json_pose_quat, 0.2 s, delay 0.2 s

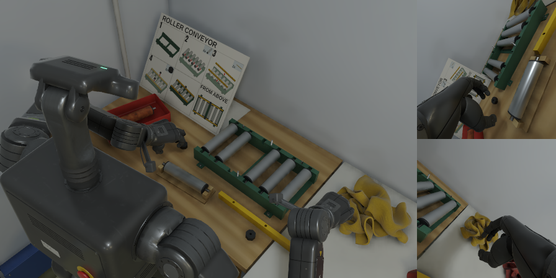R 392 -409 138, 26 -13 -96, 95 -15 28, 26, tips 15 26 124, 23 67 126, 6 67 126, -10 40 66, -21 39 59. L 385 103 110, 31 22 -92, -85 49 -17, 44, tips 15 -17 124, 24 -76 125, 6 -76 125, -10 -41 66, -22 -39 59. Base. Camera -247 -435 1026, 58 36 -73, 54 -84 1
{"right": {"position": [0.392, -0.409, 0.138], "rotation": [0.134, 0.755, 0.639, 0.059], "gripper": 0.026, "thumb": [0.015, 0.026, 0.124], "index": [0.023, 0.067, 0.126], "middle": [0.006, 0.067, 0.126], "ring": [-0.010, 0.040, 0.066], "little": [-0.021, 0.039, 0.059]}, "left": {"position": [0.385, 0.103, 0.110], "rotation": [0.194, -0.504, 0.841, 0.016], "gripper": 0.044, "thumb": [0.015, -0.017, 0.124], "index": [0.024, -0.076, 0.125], "middle": [0.006, -0.076, 0.125], "ring": [-0.010, -0.041, 0.066], "little": [-0.022, -0.039, 0.059]}, "base": [0.000, 0.000, 0.000]}

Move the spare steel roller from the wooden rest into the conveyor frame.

{"left": {"position": [0.367, 0.049, 0.112], "rotation": [0.185, -0.626, 0.757, 0.010], "little": [-0.021, -0.040, 0.059]}}
